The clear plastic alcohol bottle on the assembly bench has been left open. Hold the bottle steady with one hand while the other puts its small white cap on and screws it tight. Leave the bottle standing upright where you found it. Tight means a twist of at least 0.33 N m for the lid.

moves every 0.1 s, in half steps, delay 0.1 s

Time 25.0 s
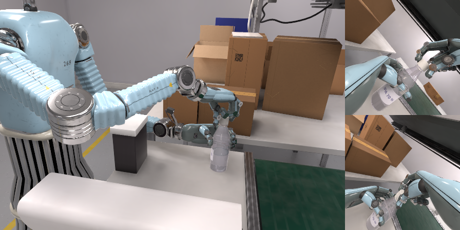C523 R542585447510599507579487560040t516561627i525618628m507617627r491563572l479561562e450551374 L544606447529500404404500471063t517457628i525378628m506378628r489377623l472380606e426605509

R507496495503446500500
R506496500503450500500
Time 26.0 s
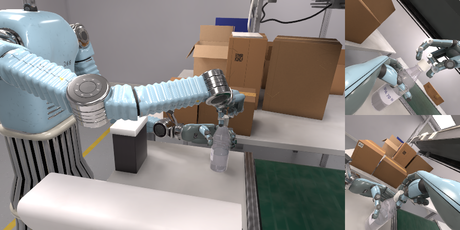C523 R543584447506599513544485589040t516561627i525618628m507617627r491563572l479561562e456549386 L544606447529500404404500471063t517457628i525378628m506378628r489377623l472380606e426605509

R503500500497500500500t500505499i500495500m500495500
hold
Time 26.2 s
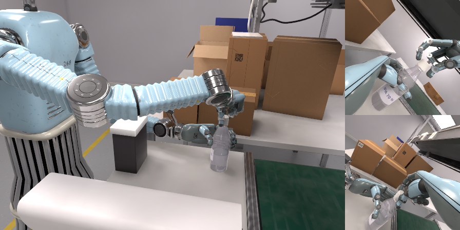C523 R544584446506599513544486589038t516562627i525617628m507617627r491563572l479561562e457548386 L544606447529500404404500471063t517457628i525378628m506378628r489377623l472380606e426605509

Rt500505499i500495500m500495500
R500500500500502500500t500502501i500495500m500495500
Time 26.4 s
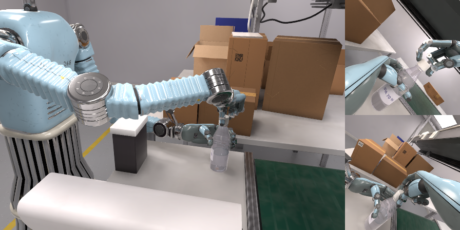C523 R544584446506599512544487589031t516566626i526614628m507613627r491563572l479561562e457548386 L544606447529500404404500471063t517457628i525378628m506378628r489377623l472380606e426605509

R500500500500512500500t500499500i500500499m500495500
R499500501499522501500i500501500m500495500
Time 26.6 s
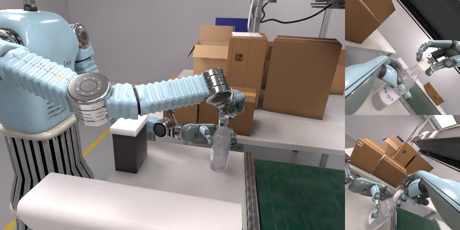C523 R544584447506599512548487587029t516566627i526612628m507610627r491563572l479561562e456549385 L544606447529500404404500471063t517457628i525378628m506378628r489377623l472380606e426605509

R499500499499530499500m500499500
R497500500499534499500t500510499i500495500m500498499r500500498l501500499
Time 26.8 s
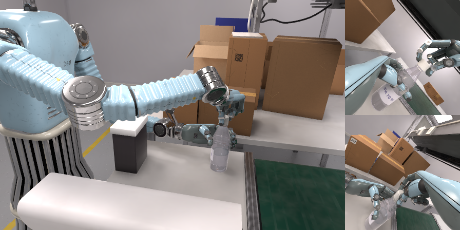C523 R544584446508599510557487581030t516565627i526614628m507609628r491563572l479561562e454549381 L544606447529500404404500471063t517457628i525378628m506378628r489377623l472380606e426605510

R494500500500538500500t501516498i499491499m500495498r500500496l501500497
R496500502501540499500t501519497i499489498m500491497l501500496
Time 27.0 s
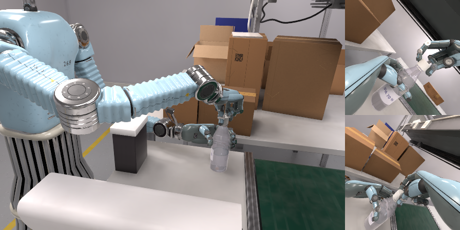C523 R544585446509599508569488572025t516570627i526613628m507609627r491562570l480561561e451549376 L544606447528500404404500472063t517457628i525378628m506378628r489377623l472380606e426605510

R495500503501542499500i498489498r500500496l501500496
R495500503500546500500i498488498r500500496l501500497
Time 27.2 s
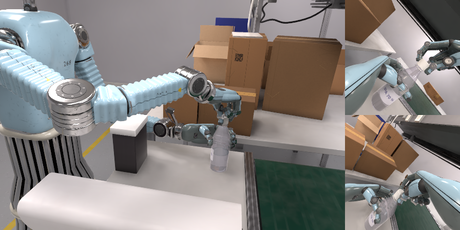C523 R543585446511599507579487560022t515572627i526613628m507608627r491562568l480561559e450548374 L544606447528500404404500472063t517457628i525378628m506378628r489377623l472380606e426605510

R496500504500548500500r500500496l501500497
R499500504500550500500r499500496l500500497
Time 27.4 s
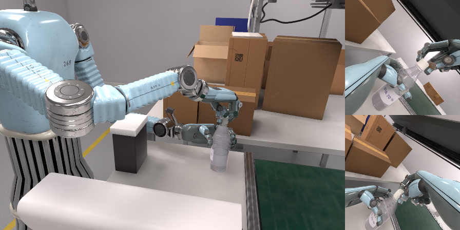C523 R543585446513599505589486544022t515572627i526613628m507608627r491562566l480561557e450550374 L543606447528500404404500472063t517457628i525378628m506378628r489377623l472380606e426605510

R499500501499552499500
R499500501497552500500t503513497r499500496l500500497
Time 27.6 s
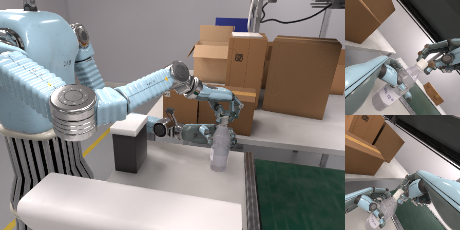C523 R543585446514599502596486526022t515572627i526613628m507608627r491561564l479561555e451554378 L544606447528500404404500472063t517457628i525378628m506378628r489377623l472380606e426605510

R499498504499552501500 Lt499488501r499503499l501502500
R499498504499550499500r500501497l500501497
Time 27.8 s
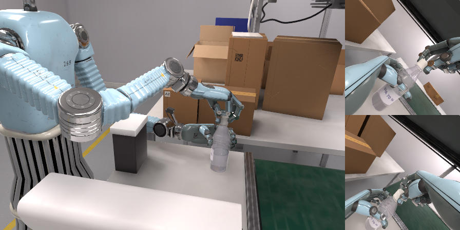C523 R543585447514599499599486507023t515572627i526613628m507608627r491561561l479561553e453556384 L544606447529500404404500471063t517457628i525378628m506378628r489377623l472380606e426605510

R499498504499550499500e523502564
R500498503499550501500 L499500499500500500500
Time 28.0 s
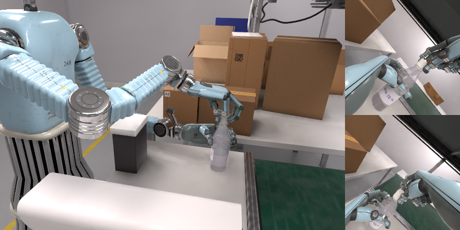C523 R542585447515599497598485488022t514572627i526612628m507608627r491562560l478562552e455557390 L544606447528500404404500472062t517457629i525378628m506378628r489377623l473381606e426605510

R500500503497546500500t504514497r499502498l501501499
R499500504497544500500
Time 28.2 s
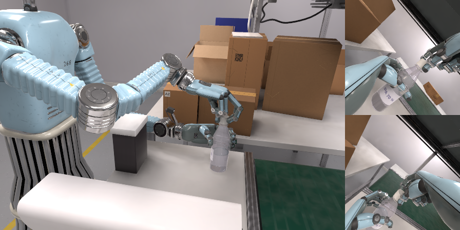C523 R543585447514599494595485472022t513571627i526611628m507608627r491562560l478562552e457557398 L544606447528500404404500472062t517456629i525378628m506378628r489377623l473381606e427605510

R499500501499542501500
R499500501499538501500t507514497r499502499
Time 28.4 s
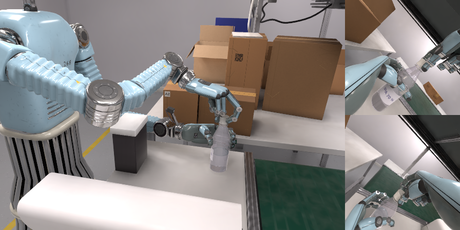C523 R543585447513599492589485458021t512572627i526611628m507608627r490563559l478563551e459556405 L544606447528500404404500472062t517456629i525378628m506378628r489377623l473381606e427605511

R499500501497534500500
R499498501497530500500
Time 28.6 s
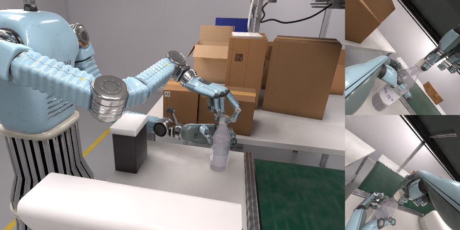C523 R542585447512599490584484447021t512572627i526611628m507608627r490564558l478563551e460555411 L544606447527500404404500473062t517456629i525378628m506378628r489377623l473381606e427605511

R499498501500518500500
R499498501500508500500t509514496l500499499
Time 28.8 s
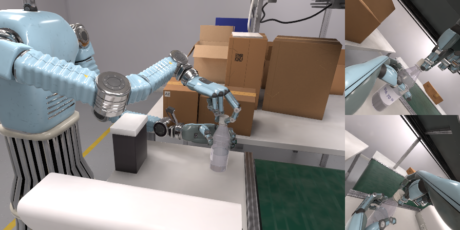C523 R542585448512599489580484442021t512572627i526611628m507607627r490564558l478563551e460554415 L544606447527500404404500473062t517456629i525378628m506378628r489377623l473381606e427605511

hold
R499500499
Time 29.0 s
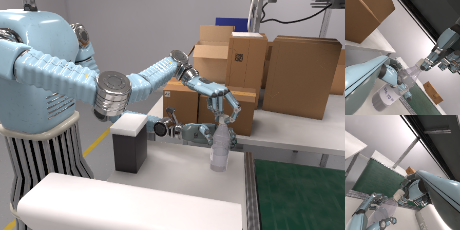C523 R542585448512599489580484442021t512572627i526611628m507607627r490565558l478563551e460554415 L544606447527500404404500473062t517456629i525378628m506378628r489377623l473381606e427605511

Rt506506499i498492498m499494499
Rt502504500i499497500m500498500
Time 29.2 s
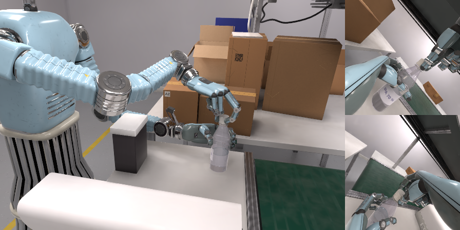C523 R542585448512599488580484442021t512572627i526611628m507607627r490565558l478562551e460554415 L544606447527500404404500473062t517456629i525378628m506378628r489377623l473381606e427605511

Rt500499500i500501500m500501500
Rt500499499i500504500m501505500
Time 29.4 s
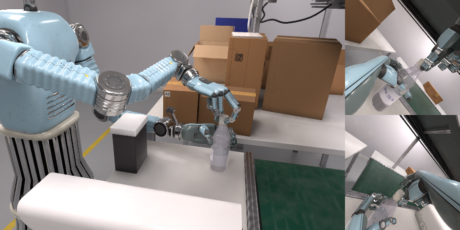C523 R542585447512599488579484441022t511570628i526611628m507606627r490565558l478562551e460554415 L544606447527500404404500473062t517456629i525378628m506378628r489377623l473381606e427605511

Rt500496500i500505500m500507500
Rt502487500i500515499m500515500r501497504l502498504 Lr501503500l499501501
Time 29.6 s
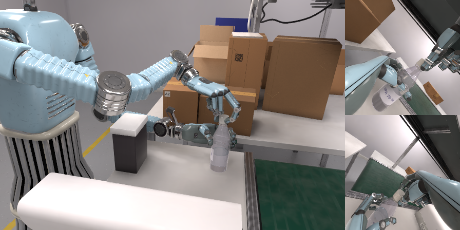C523 R542584447512599488579484441027t511569627i526614628m507610627r490565558l478562551e460554415 L544606447528500404404500472062t517456629i525378628m506378628r489377623l473381606e427605510

Rt504484499i499511500r500499504l502499507
Rt505493499i499504500m500506501r500499509l501499505
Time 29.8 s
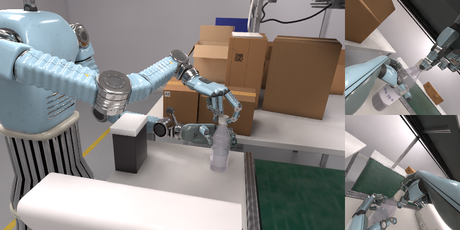C523 R542585447512599488579484441047t512558628i526624627m507620627r490563561l479561554e460554416 L543606447528500404404500472062t516457629i525378628m506378628r489377623l472381607e426605510

Rt503499499i499496500r500500506l501500507
Rt502502500m500498500l501500505
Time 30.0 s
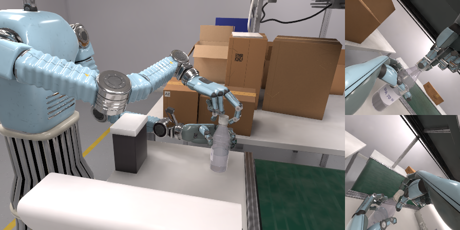C523 R542585447511599488579484441047t516558627i525622628m507621627r490563566l479561557e460554416 L543606447528500404404500472062t517457629i525378628m506378628r489377623l472381607e426605510

Rr500500503l501500505
Rr500500503
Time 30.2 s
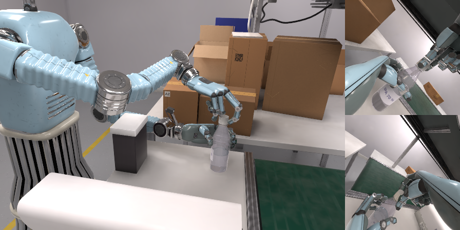C523 R542585447511599488579484441046t516558627i525620627m507620627r490563567l479560561e460554416 L543606447528500404404500472062t517457629i525378628m506378628r489377623l472381607e426605510

Rl501500502
Rr500500503
hold
R500498500t500494500i500506500m500507500 Lt499492500i499509499m500505499
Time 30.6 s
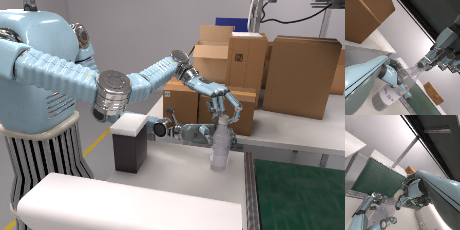C523 R542585447511599488579484441046t516558627i525620627m507619627r491563571l479560563e460554416 L543606447528500404404500472062t517457629i525378628m506378628r489377623l472381607e426605510

R500492500t500493500i500507500m500508500 Lt500497500i500503500m500502500r500501500l500501500
R500482500 Lt500501500i500499500m500499500r500499500l500499500
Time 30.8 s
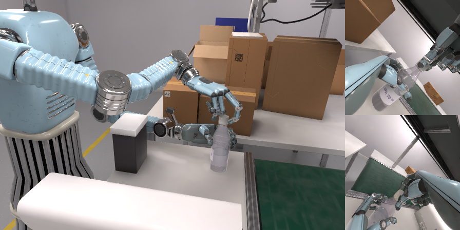C523 R542584447511599488579484441054t516555628i525625628m507625627r491563571l479560563e460554416 L543606447528500404404500472063t516458628i525378628m506378628r489377623l472381607e426605510

R498470496500498500500 Lt500502500i500497500m500497500r500496500l500497500
R495460493500496500500 Lt500504500i500495500m500495500r500495500l500496500
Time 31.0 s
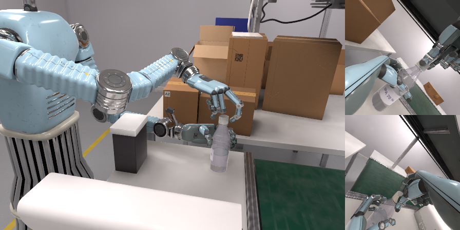C523 R542581447511599488579484441058t516552628i525627627m507627627r491563571l479560563e461553415 L543606447528500404404500472066t517459628i525376628m507376628r489376623l472380607e426605510

R486452485500494500500e505480467 Lt500511500i500479499m500474499r500480499l499472499
R479452476500488500500 Lt500522497i500472499m500475500r500476500l500468498
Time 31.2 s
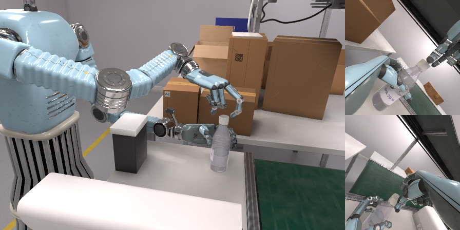C523 R541576446512599489581484443059t516552628i525627627m507627627r491563571l479560563e461551411 L544607447528500404404500472076t517463628i525370628m507369629r489370623l472372608e426605510

R470456462500482500500 Lt500515498i500479499m500480499l499473496
R462460455500478503500 Lt499507498i500492499m500494499l501493499
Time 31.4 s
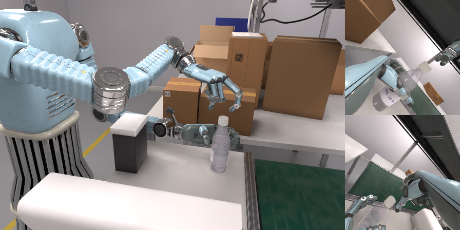C523 R538571442513599490584484449059t516552628i525627627m507627627r491563571l479560563e461550403 L544606447528500404404500472108t517477627i525350627m507351628r489352623l472347605e426605510

R460462451500476503500 Lt499497500l501503502
R459464453500476500500 L499498501t500494500l501502501
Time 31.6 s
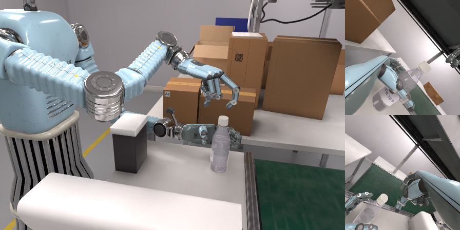C523 R533566437513599491589484457059t516552628i525627627m507627627r491563571l479560563e458551394 L544606447528500404404500472108t516476627i525350627m507350628r489350623l472347606e426605510

R462468455500480500500 L497496506
R467472462499482501500 L496494513t500499499l500498499
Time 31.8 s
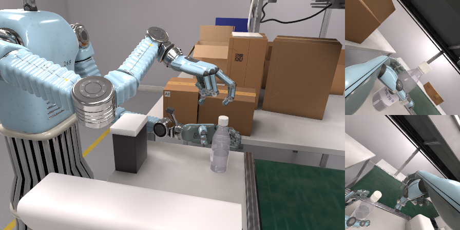C523 R529563432515599492592483464059t516552628i525627627m507627627r491563571l479560563e455551386 L543606447528500404404500472105t516472627i525350627m507350627r489350623l473348606e426605510

R477480474500486503500e482490454 L494492522
R486488482500492503500 L490488532
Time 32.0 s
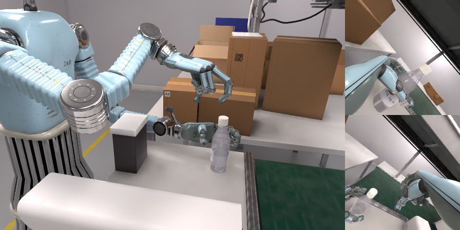C523 R526560429515599493594484470059t516552628i525627627m507627627r491563571l479560563e453550380 L543605450528500404404500472105t516472626i525350627m507350627r489350623l472347605e425605512

L487482542
L484478550
